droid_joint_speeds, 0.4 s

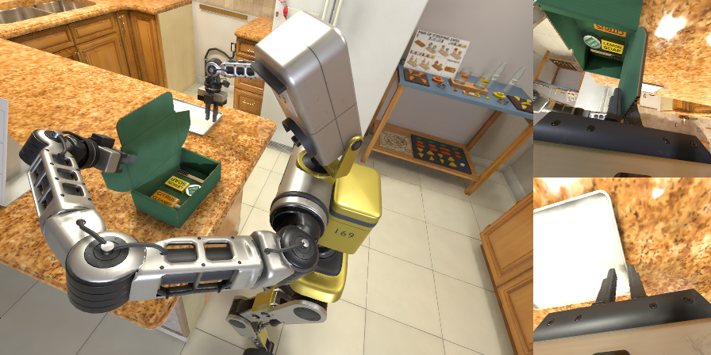R joints 110 58 -118 72 -69 81 -79, 504 -405 45, 1 14 -99, -100 4 -1, 20. L joints 110 37 -106 74 -27 69 -70, 512 73 188, -10 -76 -64, 99 -12 -1, 6. Torso joints 392. Base. Camera 77 496 677, 11 -71 -69, -95 -28 13

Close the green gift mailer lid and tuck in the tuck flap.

[0.32, 0.32, 0.19, 0.62, 0.26, 0.08, -0.18, 0.45, -0.01, 0.00, 0.00, -0.01, 0.00, 0.01, -0.01, 1.00, 0.001, 0.000, 0.000, 0.000]
